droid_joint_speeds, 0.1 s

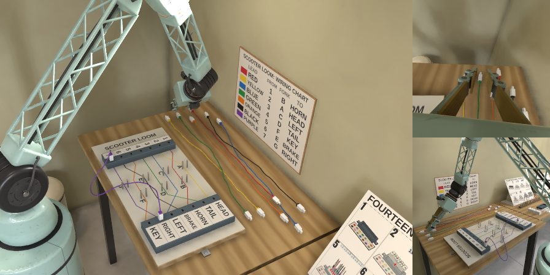R joints 25 39 117 83 41 -144, 810 -116 64, 48 49 -73, 72 -70 0, 27. Torso joints 17. Camera -566 -784 1029, 75 30 -59, 39 -92 4

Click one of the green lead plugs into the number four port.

[0.06, 0.12, 0.02, 0.19, 0.18, -0.28, 0.85, 0.000]
